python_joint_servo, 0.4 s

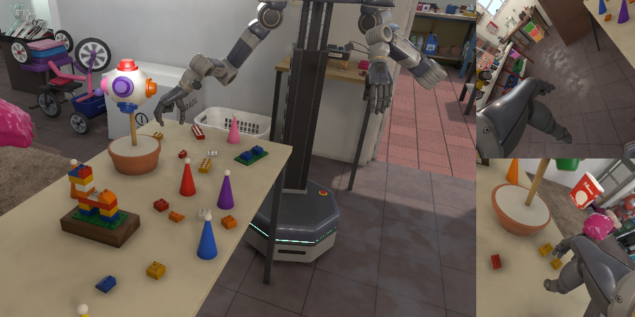R joints 85 37 -64 91 3 -86 56, 401 -555 841, 1 0 -100, 26 -97 0, 56, tips 15 11 125, 24 82 125, 6 82 125, -10 40 66, -21 39 60. L joints 48 60 -76 125 36 -100 57, 431 147 975, -1 0 -100, -100 0 1, 96, tips 15 12 123, 21 -106 124, 4 -106 125, -13 -107 122, -28 -104 102. Torso joints 574. Base. Camera 1682 -276 1422, -87 -1 -49, -5 100 5
right.servo_j([1.477, 0.640, -1.112, 1.593, 0.045, -1.495, 0.981])
right.gripper.move(0.056)
right.move_thumb(0.015, 0.011, 0.125)
right.move_index(0.024, 0.082, 0.125)
right.move_middle(0.006, 0.082, 0.125)
right.move_ring(-0.010, 0.040, 0.066)
right.move_little(-0.021, 0.039, 0.060)
left.servo_j([0.839, 1.043, -1.323, 2.182, 0.636, -1.746, 0.986])
left.gripper.move(0.096)
left.move_thumb(0.015, 0.012, 0.123)
left.move_index(0.021, -0.106, 0.124)
left.move_middle(0.004, -0.106, 0.125)
left.move_ring(-0.013, -0.107, 0.122)
left.move_little(-0.028, -0.104, 0.102)
torso.move(0.574)
base.move(0.000, 0.000, 0.000)

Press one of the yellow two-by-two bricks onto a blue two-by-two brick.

right.servo_j([1.399, 0.694, -1.018, 1.448, -0.014, -1.575, 1.181])
right.move_index(0.024, 0.081, 0.125)
right.move_ring(-0.010, 0.040, 0.065)
